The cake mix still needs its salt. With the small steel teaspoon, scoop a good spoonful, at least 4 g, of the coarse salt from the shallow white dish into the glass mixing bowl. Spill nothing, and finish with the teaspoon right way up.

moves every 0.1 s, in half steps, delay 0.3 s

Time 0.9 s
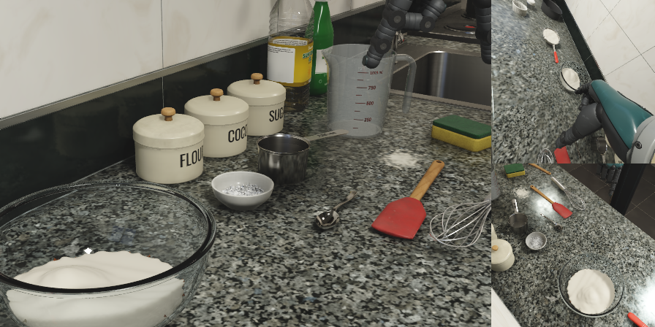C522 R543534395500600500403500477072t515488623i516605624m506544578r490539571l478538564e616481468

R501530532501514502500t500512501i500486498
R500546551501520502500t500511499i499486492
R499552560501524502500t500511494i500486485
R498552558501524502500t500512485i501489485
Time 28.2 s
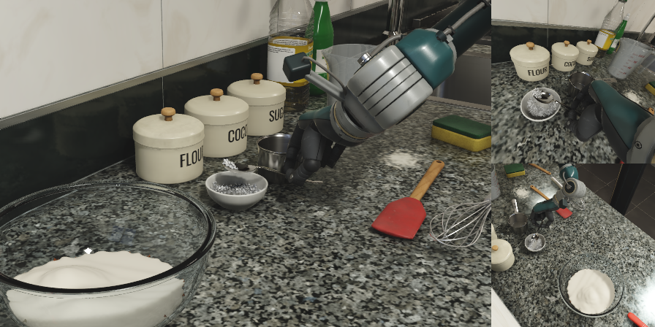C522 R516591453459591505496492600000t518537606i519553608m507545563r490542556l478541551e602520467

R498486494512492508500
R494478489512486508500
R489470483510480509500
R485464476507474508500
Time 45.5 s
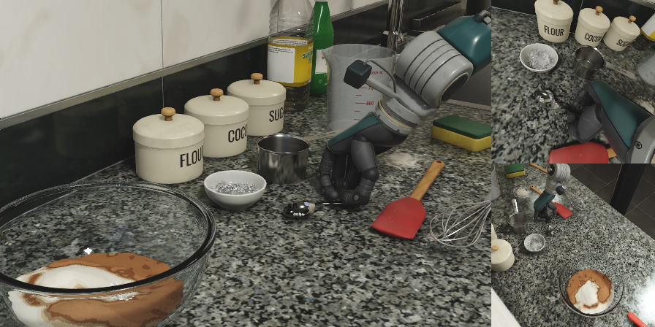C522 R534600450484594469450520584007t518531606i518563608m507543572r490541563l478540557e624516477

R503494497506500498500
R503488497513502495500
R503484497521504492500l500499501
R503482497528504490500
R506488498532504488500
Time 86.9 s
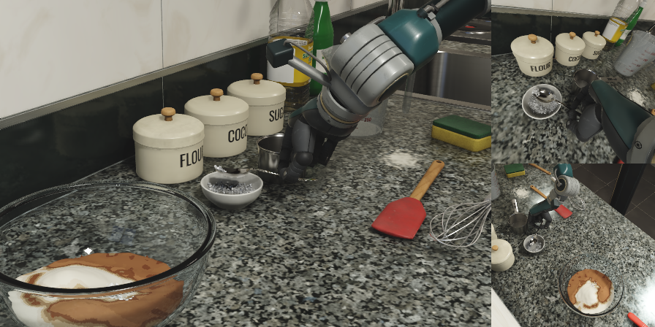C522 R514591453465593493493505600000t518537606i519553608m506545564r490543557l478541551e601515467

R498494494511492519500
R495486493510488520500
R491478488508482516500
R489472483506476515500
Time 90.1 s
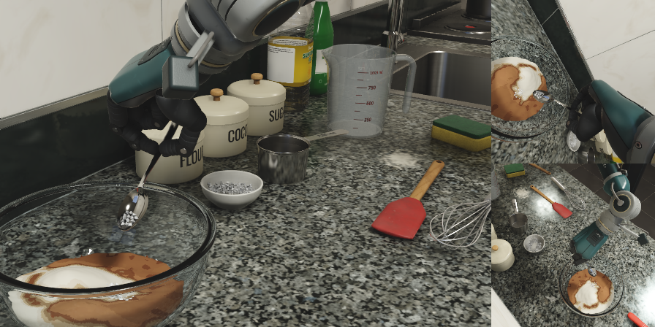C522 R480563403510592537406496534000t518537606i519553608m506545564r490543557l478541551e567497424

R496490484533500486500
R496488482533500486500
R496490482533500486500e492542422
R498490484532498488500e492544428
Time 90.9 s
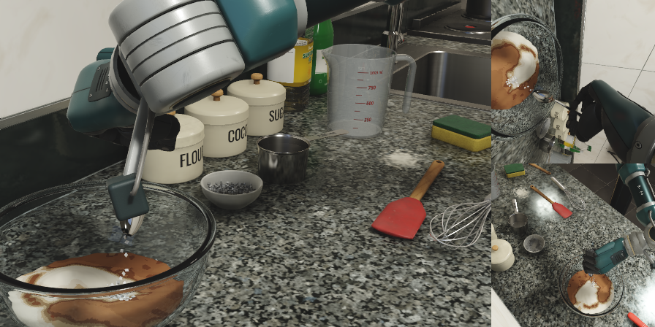C522 R477558397527560575406500533000t518537606i519553608m506545564r490543557l478541551e560507393

hold
R506498498
hold
hold
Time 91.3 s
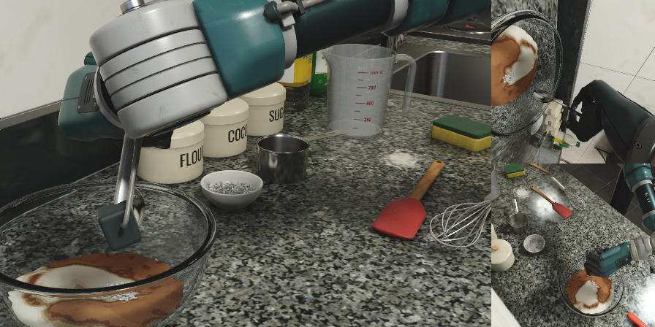C522 R477557396529551581406502533000t518537606i519553608m506545564r490543557l478541551e560512384

hold
hold
R506498500
R509498501
hold
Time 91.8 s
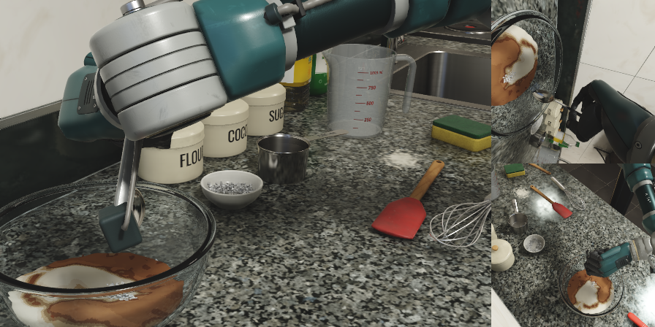C522 R477557396529551581406501533000t518537606i519553608m506545564r490543557l478541551e560513384

hold
hold
R504494505496502501500
R506488517491504505500
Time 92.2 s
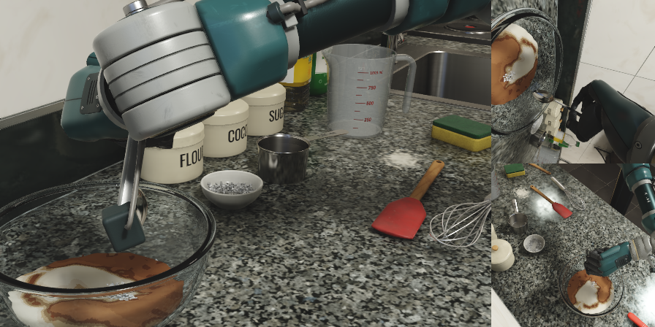C522 R477557397529551581406501533000t518537606i519553608m506545564r490543557l478541551e560512385

R508480533485508510500
R509476546477510513500
R508474550473512514500
R511474552471516515500
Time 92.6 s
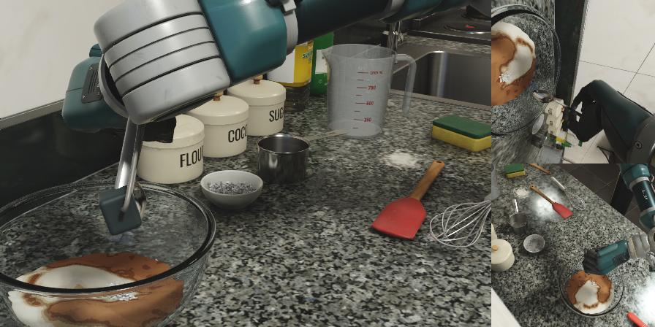C522 R477555399529556578406500535000t518537606i519553608m506545564r490543557l478541551e560510388

R517480545474518516500
R524488540478522517500
R529500536482526515500
R532506533484528514500
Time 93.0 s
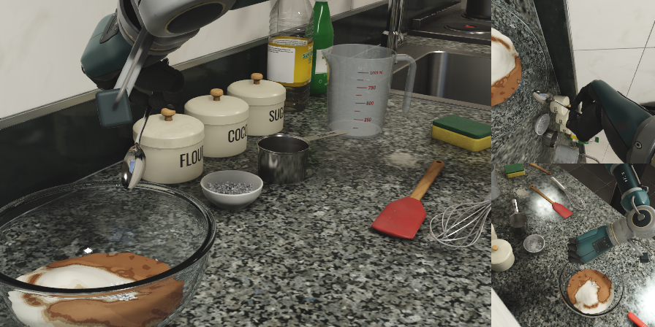C522 R479551410530573561411498545000t518537606i519553608m506545564r490543557l478541551e561503404

R535510530487528516500
R536510529487528516500e514500544
R535510532487530516500e518498542
R535508532486530514500
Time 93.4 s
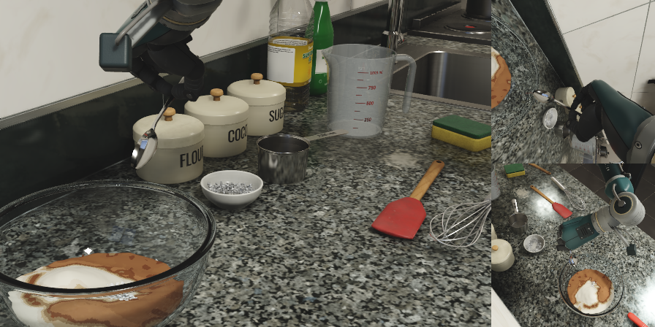C522 R484552417530584545422495562000t518537606i519553608m506545564r490543557l478541551e563501417

R535510532486530514500
R535512532488530513500
R536516534493530509500
R537520535496532506500
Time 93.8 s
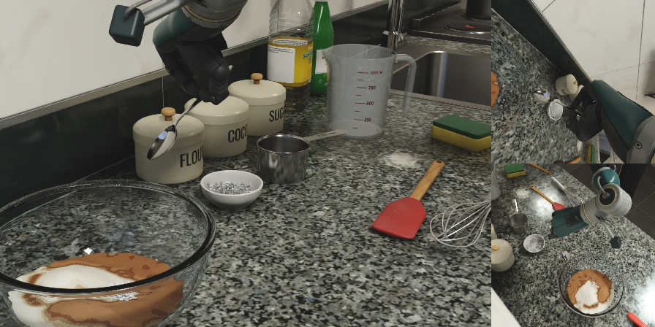C522 R491555423528591529438494578000t518537606i519553608m506545564r490543557l478541551e567501427

R537526535497536503500
R539528537500536500500
R540526538500536500500
R540526538500536500500e507510512
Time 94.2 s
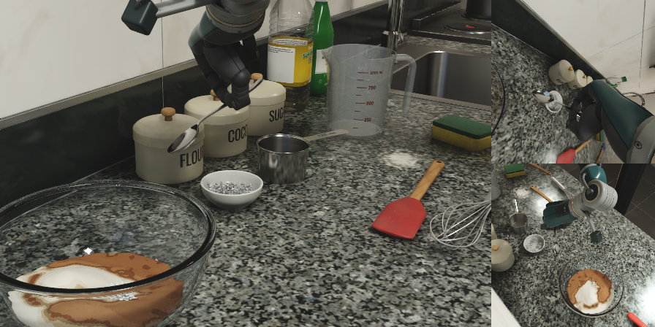C522 R499559431527595518459495591000t518537606i519553608m506545564r490543557l478541551e571503436

R538526539500536500500e506510511
R537526537500534500500
R537528537502532499500
R537530535502530499500
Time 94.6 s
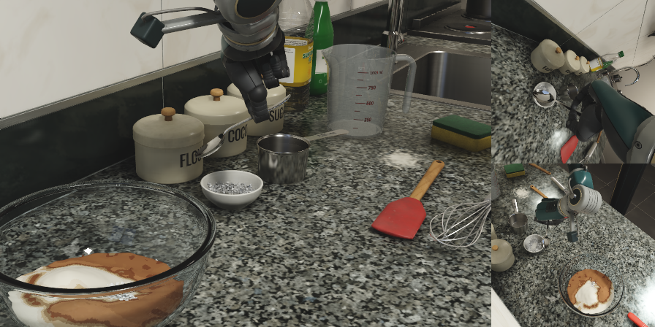C522 R507566439531595509485495599000t518537606i519553608m506545564r490543557l478541551e573506439

R528534530500522500500
R522536526500514500500
R517528517
R510520509
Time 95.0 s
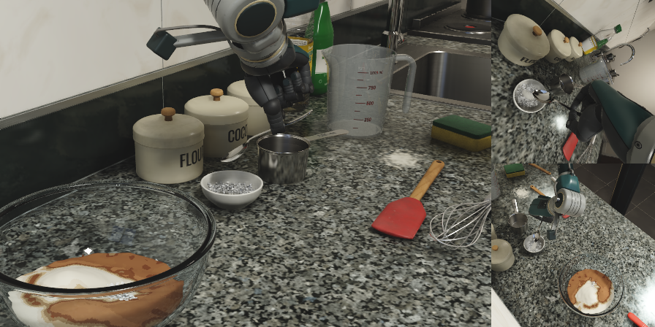C522 R514573447532595502509494599000t518537606i519553608m506545564r490543557l478541551e575510443

R505508502
hold
R504498499
hold
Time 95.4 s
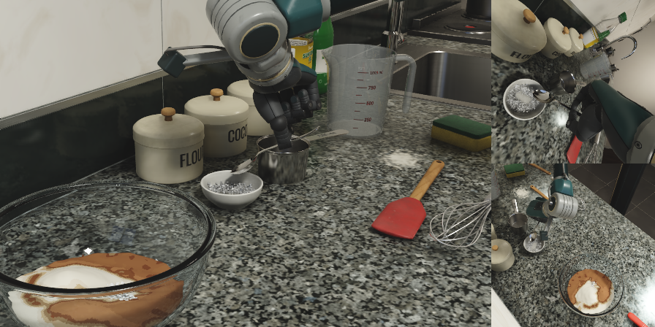C522 R517579451532595501513495599000t518537606i519553608m506545564r490543557l478541551e577513445

hold
R502498499499500492500
R499496498498500484500
R497496497495498476500
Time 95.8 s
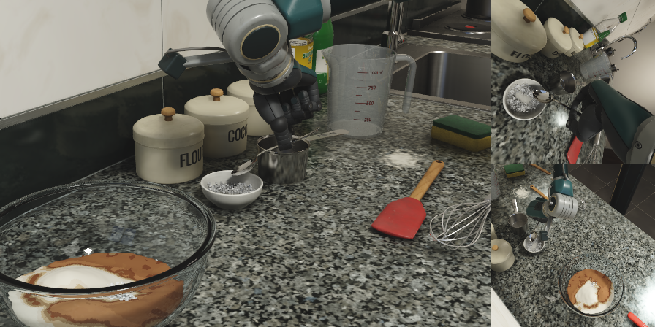C522 R517579451532595501513494599000t518537606i519553608m506545564r490543557l478541551e577513445

R497498499495498470500i501495496m500500499r499500499
R502502499497498474500
R503508497497498482500
R502512499500500496500
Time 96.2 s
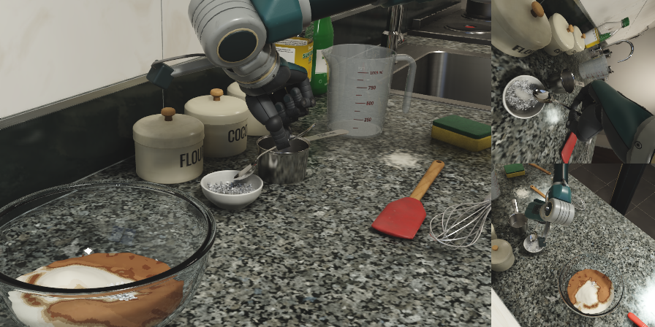C522 R516578451546589499511496599000t518537606i519553608m506545564r490543557l478541551e573515440

R496514500502500506500
R489514500504500516500
R484512497504500522500
R487510499505500524500
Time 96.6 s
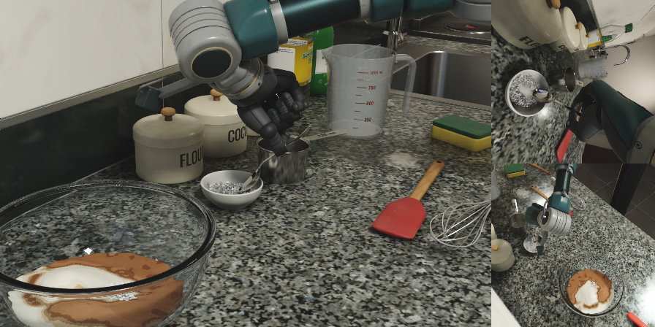C522 R516581451554584498511496599000t518537606i519553608m506545563r490543556l478541551e568518432

R490512497505500526500
R498514494506500528500e515490529
R503514490504500528500
R507512491504500528500
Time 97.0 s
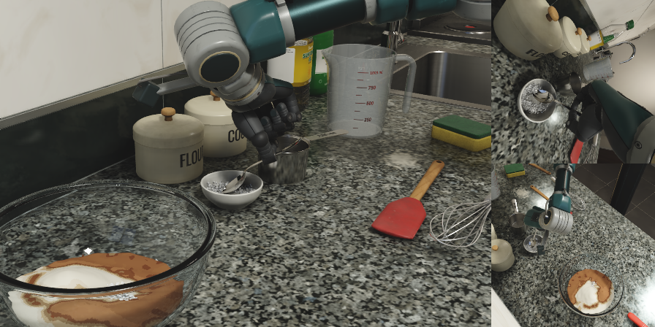C522 R512584451541591501511494599000t518537606i519553608m506545563r490543556l478541551e570518434

R508512493504500528500
R509512495504500528500
R509514495506500528500
R507514495506500528500
